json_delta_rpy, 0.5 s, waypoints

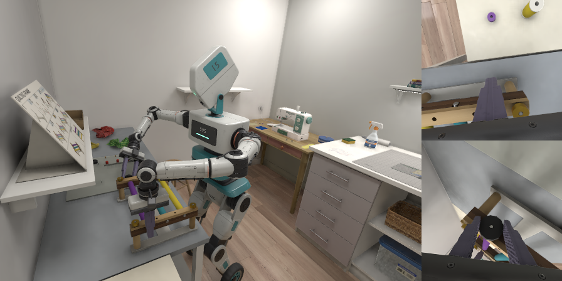R 488 -190 99, 49 67 -56, -84 19 -51, 45. L 580 224 98, 0 1 -100, 98 -21 0, 0. Base. Camera 864 801 709, -65 -67 -35, -73 68 7

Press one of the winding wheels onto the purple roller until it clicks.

{"right": {"position": {"x": 0.0, "y": 0.3, "z": -1.0}, "rotation": {"roll": 0.0, "pitch": 0.1, "yaw": 0.0}, "grip": 0.51}, "left": {"position": {"x": 0.1, "y": -0.1, "z": -0.1}}, "base": {"forward": 0.0, "left": 0.1, "turn_left": 0.0}}
